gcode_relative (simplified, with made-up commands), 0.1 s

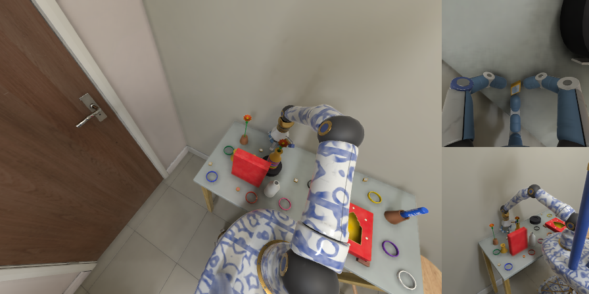R 605 168 -1, 0 0 -100, -40 92 0, 31, tips 0 -24 132, 20 12 132, -20 12 132. Base. Camera 2 185 767, 49 27 -83, 48 -88 0

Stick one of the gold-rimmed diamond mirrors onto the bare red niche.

G91 G1 X0.0 Y0.0 Z0.0 A0.0 B0.0 C0.0 S32.3
M100 (thumb) 0.0 1.0 0.9
M100 (index) 0.9 -0.1 1.0
M100 (middle) -0.9 0.8 0.9
